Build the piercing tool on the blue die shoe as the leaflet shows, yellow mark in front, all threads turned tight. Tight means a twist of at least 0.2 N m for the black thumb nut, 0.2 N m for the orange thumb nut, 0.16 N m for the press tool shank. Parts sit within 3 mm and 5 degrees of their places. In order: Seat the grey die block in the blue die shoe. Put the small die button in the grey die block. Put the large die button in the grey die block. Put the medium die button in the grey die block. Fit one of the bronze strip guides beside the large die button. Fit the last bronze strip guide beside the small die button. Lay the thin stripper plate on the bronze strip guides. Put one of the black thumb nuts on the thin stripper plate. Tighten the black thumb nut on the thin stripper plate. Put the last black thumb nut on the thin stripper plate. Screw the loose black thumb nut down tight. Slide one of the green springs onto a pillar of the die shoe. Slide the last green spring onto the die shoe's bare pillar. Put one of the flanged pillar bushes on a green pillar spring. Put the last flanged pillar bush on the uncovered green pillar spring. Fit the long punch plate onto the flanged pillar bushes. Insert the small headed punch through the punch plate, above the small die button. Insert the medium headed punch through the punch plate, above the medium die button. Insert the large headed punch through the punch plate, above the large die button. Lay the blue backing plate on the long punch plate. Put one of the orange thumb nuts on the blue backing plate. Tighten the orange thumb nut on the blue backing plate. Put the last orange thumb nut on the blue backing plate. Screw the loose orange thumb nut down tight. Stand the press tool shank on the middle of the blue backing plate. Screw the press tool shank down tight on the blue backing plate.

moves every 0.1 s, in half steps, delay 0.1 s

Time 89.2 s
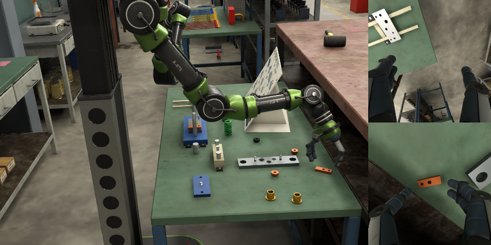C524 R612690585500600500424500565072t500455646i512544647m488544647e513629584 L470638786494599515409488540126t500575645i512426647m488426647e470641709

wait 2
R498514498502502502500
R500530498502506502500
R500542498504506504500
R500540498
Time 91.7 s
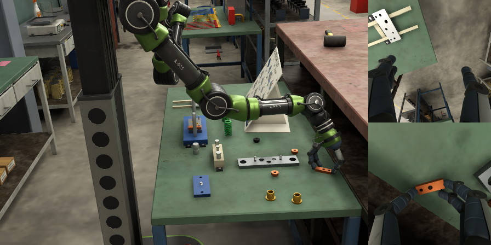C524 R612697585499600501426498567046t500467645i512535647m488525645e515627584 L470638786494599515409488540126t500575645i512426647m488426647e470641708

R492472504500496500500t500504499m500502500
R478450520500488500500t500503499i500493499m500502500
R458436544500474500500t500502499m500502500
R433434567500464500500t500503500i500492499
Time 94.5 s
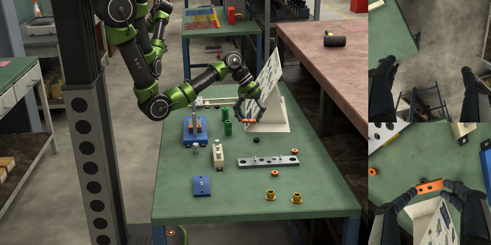C524 R552673649500600500408500540048t500466646i512535647m488528646e463641617 L446638818494599515409488540126t500575645i512426647m488426647e448641738

Ri500492499 B462549500
Rt500505499i500493499m500501500 B464546499
Rt500504499 B468541499
Rt500503499i500494499m500502500 B473535500
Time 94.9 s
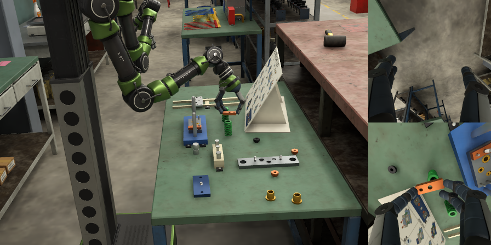C524 R537672668500600500408500540047t500467646i512535647m488526646e446641638 L431638838494599515409488540126t500575645i512426647m488426647e432641760

Rt500502500 B478527500
Rt500503500i500492499 B485519499
Rt500505499i500491498m500499500 B492511499
Rt500507499m500498500
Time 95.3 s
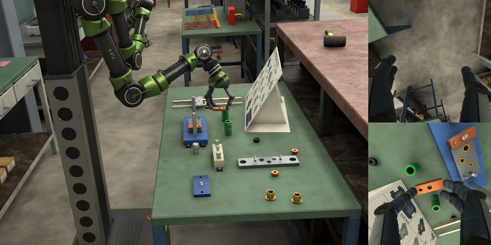C524 R527672681500600500408500540049t500466646i512534647m488528646e436641651 L422638851494599515409489541126t500575645i512426647m488426647e422641772

hold
Ri500492499
Rt500505499i500492499
Ri500493499m500501500
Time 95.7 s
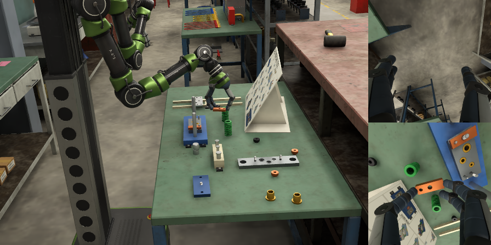C524 R527673680500600500409500540047t500467646i512535647m488526646e436641652 L422638850494599515409488541126t500575645i512426647m488426647e422641773

Rt500504499
Rt500503499i500493499m500502500
hold
Rt500505500i500492499m500500499
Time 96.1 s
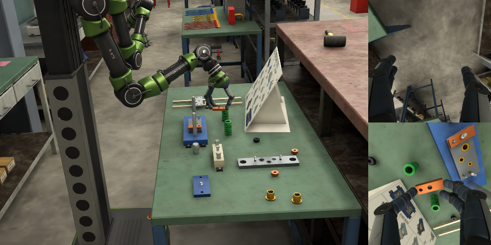C524 R526672681500600500409500540048t500466645i512535647m488528646e436641652 L421638851494599515409488540126t500575645i512426647m488426647e421641773

Rt500507499i500490498m500498499
Rt500508499m500497500
Rm500498500
Rt500507499i500491499
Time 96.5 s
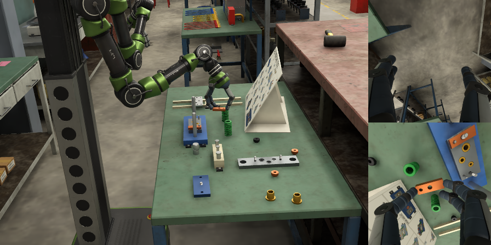C524 R527673681500600500409500540046t500467645i512534647m488526645e436641652 L422638851494599515409488541126t500575645i512426647m488426647e421641773

R490496498500498500500t500505499i500492499m500501500
R476490500500494500500t500504499
R452488505500486500500i500493499m500502501
R424490511500478502500t500503500
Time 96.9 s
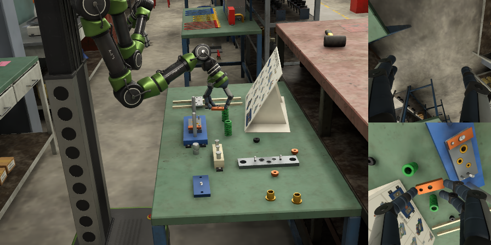C524 R525672681500600500408500539047t500467645i512535647m488526646e435641652 L422638851494599515409488541126t500575645i512426647m488426647e421641773

R400498516500470502500t500504500i500492499
R384504524500462504500i500491499
R391512534500466504500t500505499
R415522548500482504500i500493499
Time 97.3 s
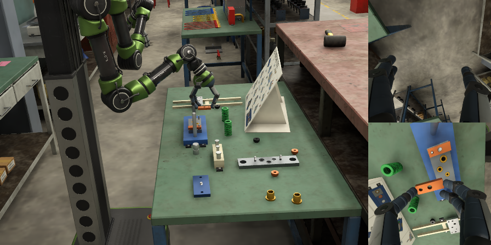C524 R508672685499600499402499521048t500466646i512534647m488528646e423643647 L421638851494599515409488541126t500575645i512426647m488426647e421641773

R447532549500498502500t500504499
R473538536500506502500i500494499m500501500
R488534518500506502500
Ri500493499
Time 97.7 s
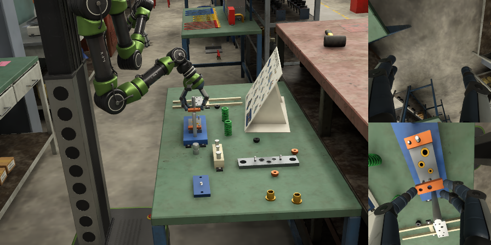C524 R499676692498600499402498518048t500466646i512534647m488528646e418644645 L422638851494599515409488541126t500575645i512426647m488426647e422641773

R498508500502502500500t500505499i500492498m500499499
hold
Rt500506499
Ri500491499m500499500
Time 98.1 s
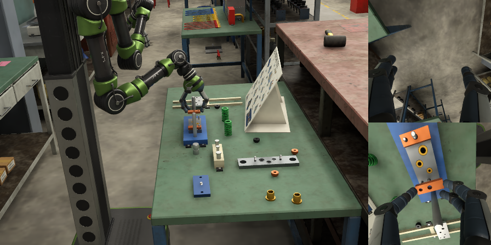C524 R499679693497600499402498519048t500466645i512534647m488527646e417644645 L422638851494599515409488541126t500575645i512426647m488426647e422641773

Rt500507499
Rm500499500
hold
Rt500505499i500492498
Rm500501500
Rt500504500i500492499
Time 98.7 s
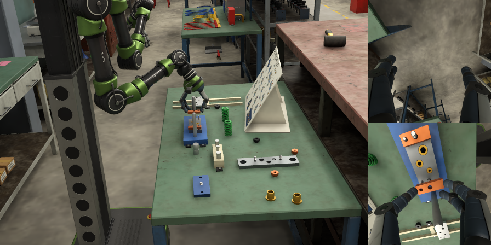C524 R499679693497600500402498520047t500467645i512535647m488526646e417644645 L422638851494599515409488541126t500575645i512426647m488426647e422641773

hold
R498500498i500491499
R498504496502502498500t500505499
R498506496504502498500i500493499
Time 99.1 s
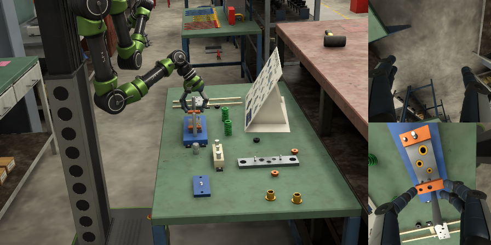C524 R499679693497600500402498520048t500466646i512534647m488527646e417644645 L422638851494599515409488541126t500575645i512426647m488426647e422641773

R498508496
R500508498t500504499
R500510498
R500512498t500505499i500492498
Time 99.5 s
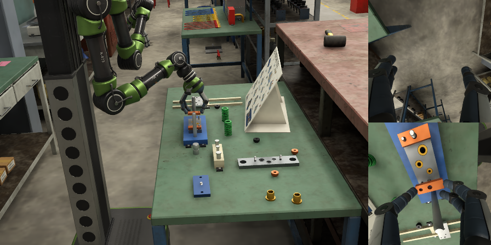C524 R499681693498600501402498520048t500467646i512535647m488527646e416644644 L422638851494599515409488541126t500575645i512426647m488426647e422641773

R498512498
R498512498t500506499i500491498m500499500
R498512498i500491499
R498512498t500507499
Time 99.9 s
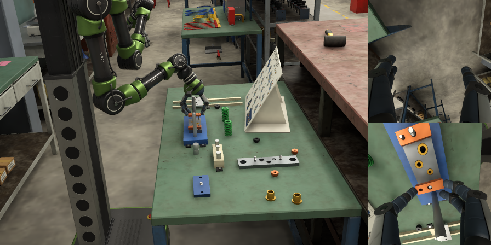C524 R499683693498600501402498520047t500466646i512534647m488527646e416644644 L422638851494599515409488541126t500575645i512426647m488426647e422641773

R498512498
R498512498t500506499i500492499
R498512498
R498512498t500504499i500492499m500501500
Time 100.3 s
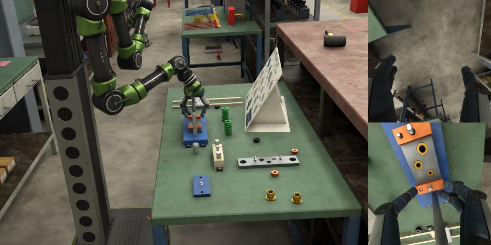C524 R499685693498600501402498520047t500467646i512535647m488526646e416644644 L422638851494599515409488541126t500575645i512426647m488426647e422641773

R498510498
R498508498i500493499
Ri500491498
Rt500505499i500490498m500499500
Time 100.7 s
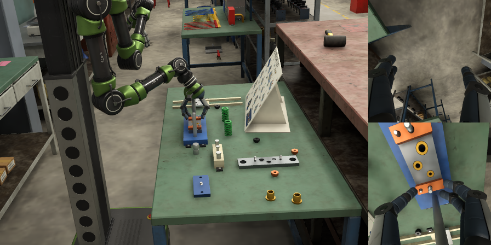C524 R500687693498600501402498520047t500467645i512535647m488527646e416644643 L422638851494599515409488541126t500575645i512426647m488426647e422641773

Rt500506499
R498500498
Ri500491499
Rt500504500i500495500
Rt500501500i500499500
Rt500499500i500501500m500502500
Rt500497500i500502500m500503500
Rt500496500i500504500m500505500
Rt500493500i500507500m500511501
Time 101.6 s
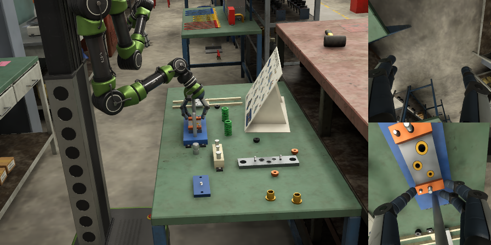C524 R499687693498600501402498520050t500465645i512536647m488528646e416644643 L422638851494599515409488541126t500575645i512426647m488426647e422641773

Ri500505500m500511501
Ri500501500
hold
Rm500502500
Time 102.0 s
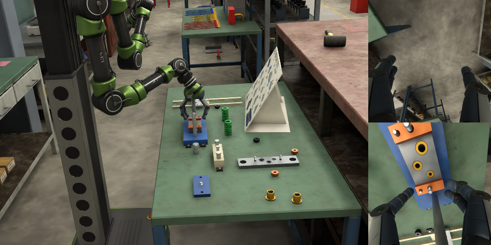C524 R499687693498600501402498520064t500459645i512541647m488538647e416644643 L422638851494599515409488541126t500575645i512426647m488426647e422641773

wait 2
R496478500500498500500
R494458510500494500500t500496500i500503500m500504500
R491452546500480498500
R486460586500468498500t500497500
